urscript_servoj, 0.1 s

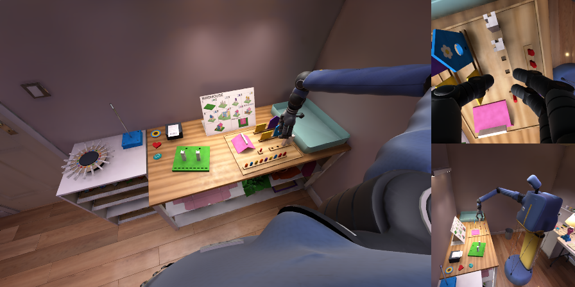R joints 96 76 -120 93 -65 0 -50, 626 -703 163, 0 0 -100, -92 39 0, 30, tips 0 -27 176, 15 25 178, -15 25 178. Torso joints 861. Base. Head -22 50. Camera 126 -40 912, 59 -24 -77, -37 -93 0
servoj([1.6734, 1.3181, -2.1015, 1.6176, -1.1407, 0.0001, -0.8743])
rq_move(205)
set_thumb([0.000, -0.027, 0.176])
set_index([0.015, 0.025, 0.178])
set_middle([-0.015, 0.025, 0.178])
set_torso([0.861])
set_base([0.000, 0.000, 0.0000])
set_head([-0.3824, 0.8719])

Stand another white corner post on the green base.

servoj([1.6500, 1.3425, -2.0911, 1.5537, -1.1222, 0.0160, -0.9102])
set_middle([-0.015, 0.025, 0.177])
set_base([0.000, 0.000, 0.0001])
